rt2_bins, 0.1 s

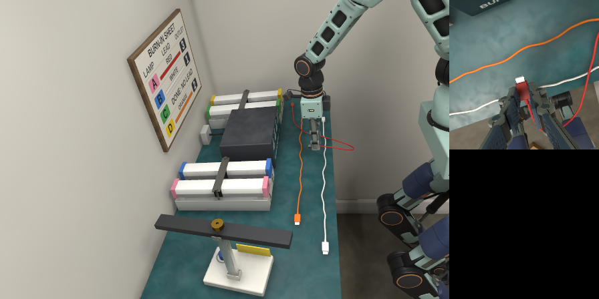R 415 -41 854, 0 1 -100, -12 -99 -1, 16. Base. Camera 391 916 1566, 27 -77 -58, -96 -18 -21

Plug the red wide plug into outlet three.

0 139 114 123 128 128 128 255 128 128 128
